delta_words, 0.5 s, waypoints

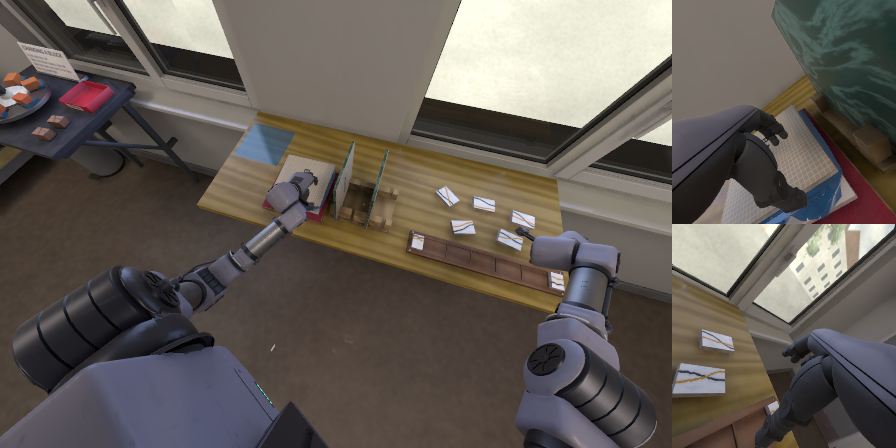R 652 647 213, 36 93 -1, 85 -32 41, 96, tips 15 -12 123, 26 105 124, 5 106 125, -16 106 122, -40 102 103. L -101 727 472, 6 98 17, -30 18 -94, 75, tips 15 -2 124, 25 -92 125, 5 -91 126, -11 -40 66, -27 -38 59. Base. Camera 797, 0 91 42, 100 0 0

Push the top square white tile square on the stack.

R up 1 away 1 L left 8 up 8 away 100 tipnear 12 tipleft 4 open 1t500500500i500500500m500500500r500500500l500500500 B500500500
